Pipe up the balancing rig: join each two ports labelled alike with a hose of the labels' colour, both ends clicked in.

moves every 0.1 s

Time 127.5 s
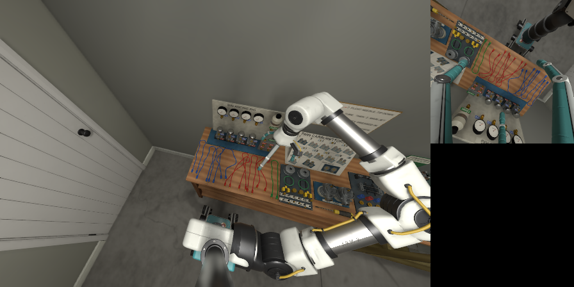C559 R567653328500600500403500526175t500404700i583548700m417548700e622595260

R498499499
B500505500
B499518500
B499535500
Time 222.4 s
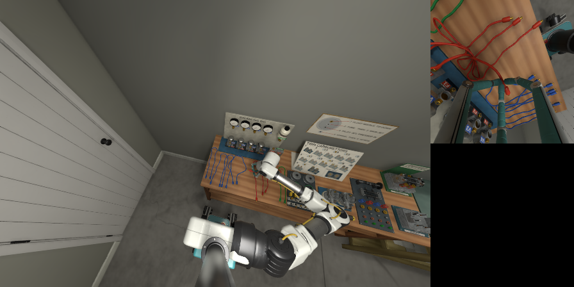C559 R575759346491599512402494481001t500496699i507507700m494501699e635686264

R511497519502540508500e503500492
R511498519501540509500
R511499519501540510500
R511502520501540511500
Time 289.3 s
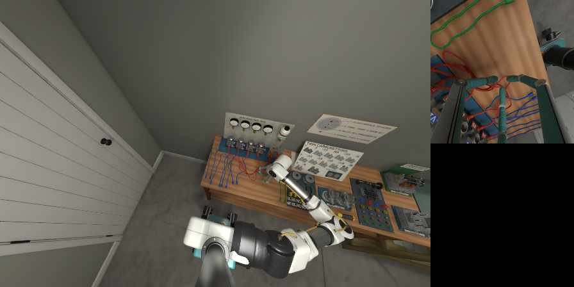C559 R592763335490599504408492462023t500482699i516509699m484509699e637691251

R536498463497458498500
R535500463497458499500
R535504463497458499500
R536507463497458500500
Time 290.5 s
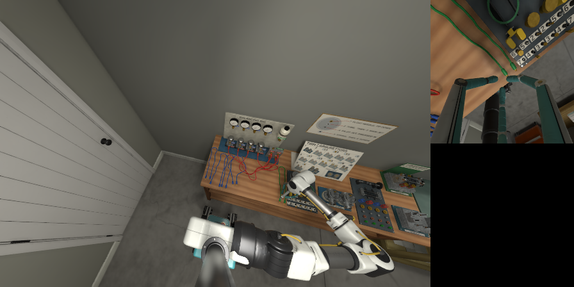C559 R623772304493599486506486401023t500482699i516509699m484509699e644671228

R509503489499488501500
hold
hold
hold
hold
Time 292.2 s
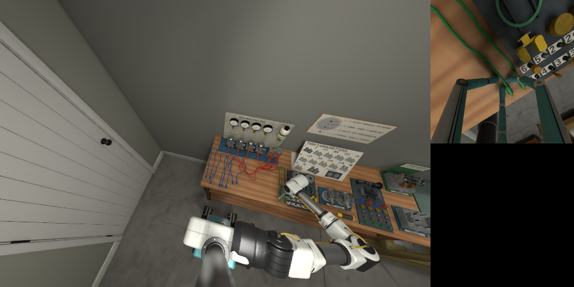C559 R626790307496600491514491401017t500485699i513508699m487508699e642680231

Rt500504500i496498500m504497500
Rt500504500i496498500m504497500
R499501498t500504500i496498500m504498500
Rt500504500i496497500m504498500
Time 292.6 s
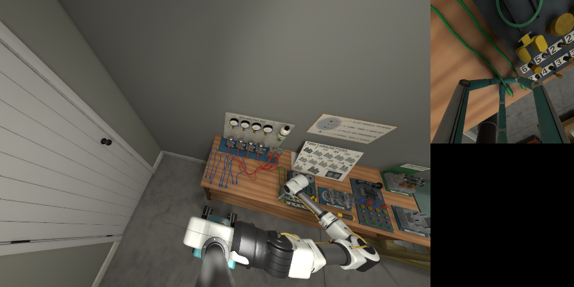C559 R626790307496600491514492401009t500489699i510506700m491506700e642680231

Rt500504500i496497500m505497500
Rt500505500i495496499
Ri494496499m506496499
R499501498500500500500t500506500m507496499
R499498498t500502500i493496499m507496499
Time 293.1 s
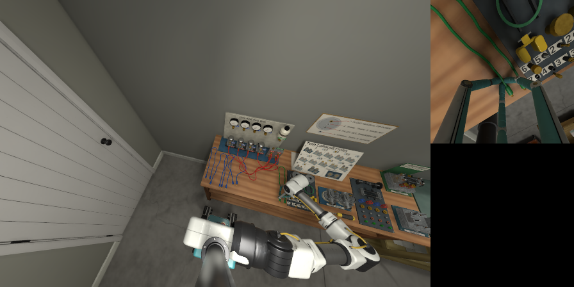C559 R626790307497600491514492401006t500491700i509506701m492503701e642679231

R499494498t500501499i497498499m508497499
R499487498t500504499i495496498m505498498
R499480499t500511496i487493494m512494494
R498478499t500517494i479488490m519490490
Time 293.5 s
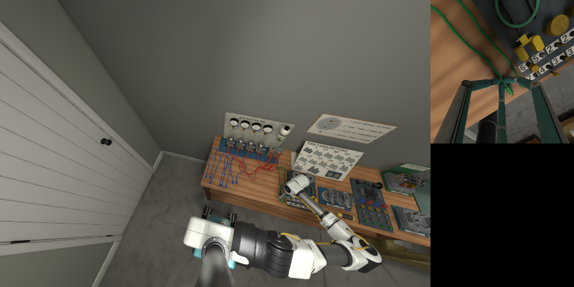C559 R626787307496600491514492401004t500492700i509506701m494502701e642678230

R498482499t500520492i475485488m524487488
R498488499m524488488
Rt500517493i475486488
hold
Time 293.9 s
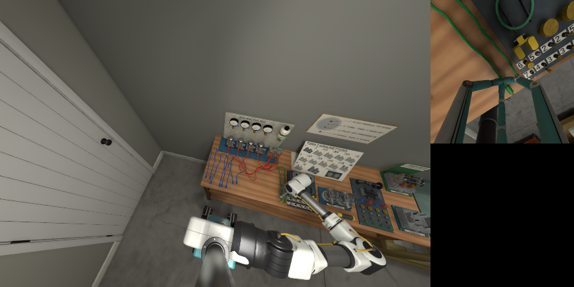C559 R626783307496600491514492401001t500495699i509505701m495502700e643676229

hold
hold
R496494503500502500500t500523490i467482483m531484483
R493488506501505500500t500524489i466481482m533483482
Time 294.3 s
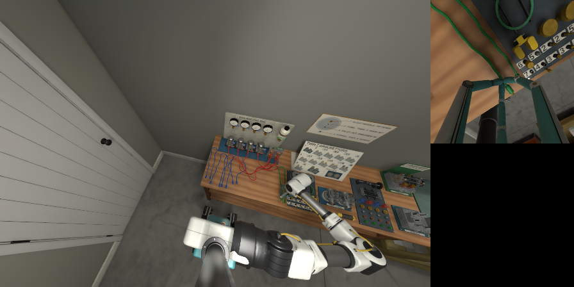C559 R625782307496600491513492401001t500495699i509505701m495502700e643676229

R487477512501510501500i465480481m533482481
R482467518502515502500t500524489
R476454525502521503500
R471445531502525504500
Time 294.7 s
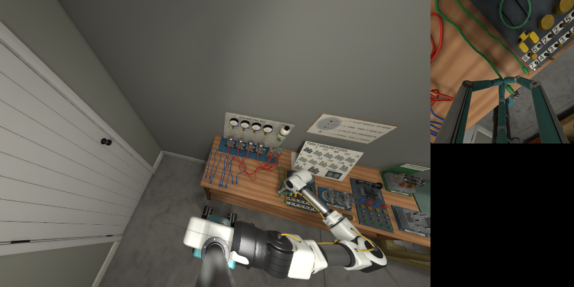C559 R620772313493600494496494400001t500495699i509505701m495502700e643675231

R469439535502529504500
R469439536501532505500e501496518
R473444535501535506500
R479451532500537508500
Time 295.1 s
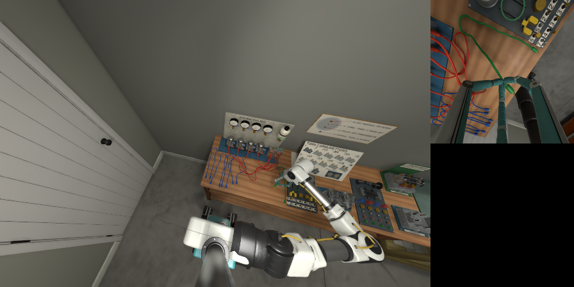C559 R612756324488599499467495406001t500495699i509505701m495502700e643674236

R487461529500538509500
R494469525499540510500
R500476523498541511500
R503480522497542512500
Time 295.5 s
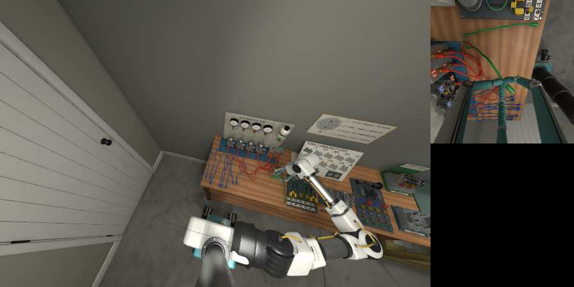C559 R608744334477597507428487432001t500495699i509505701m495502700e643673239

R504483521496542512500
R505484521495542513500
R505484521494542514500
R505484521493542515500
